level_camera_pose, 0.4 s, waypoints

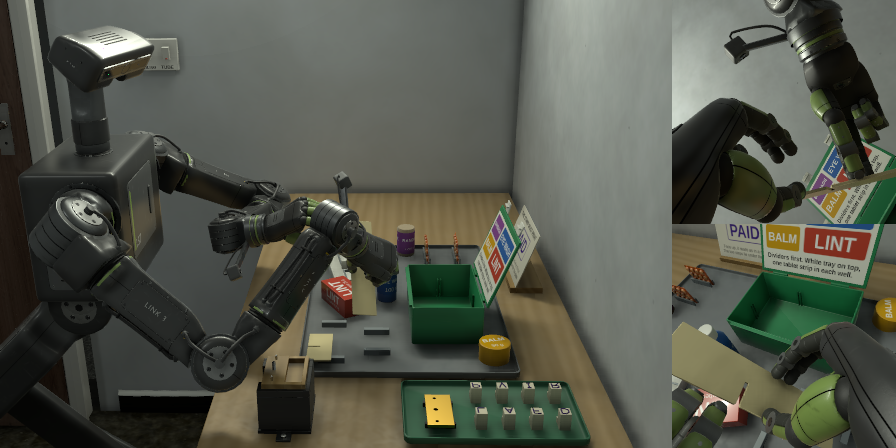R 45 632 1422, -24 73 64, 97 19 14, 30, tips 15 24 124, 24 68 125, 7 71 126, -10 43 56, -22 42 51. L -8 577 1454, 93 35 10, -36 81 47, 26, tips 15 -27 124, 24 -67 126, 7 -68 125, -10 -40 66, -22 -39 59. Base. Camera 778, -1 35 94, 100 2 0
R511658606476573564597519514030t500500500i500500500m500500500r500500500l500500500 L498644613593535510464581547026t500500500i500500500m500500500r500500500l500500500 B500500500

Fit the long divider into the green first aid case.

R511658606476573564597519514015t501510498i499498500m500494498l501499501 L498651614595522522469572562026
